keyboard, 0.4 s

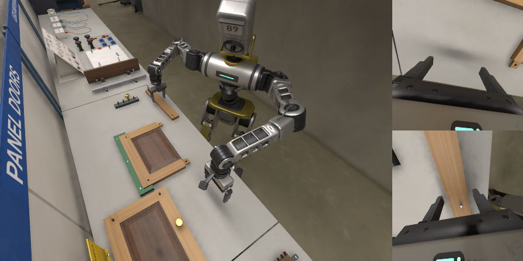R -238 791 1025, 0 100 0, 80 0 60, 69. L 88 712 353, 0 100 0, -54 0 84, 110. Base. Camera 825, 1 73 68, 100 -1 0

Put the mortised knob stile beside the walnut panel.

R> f6
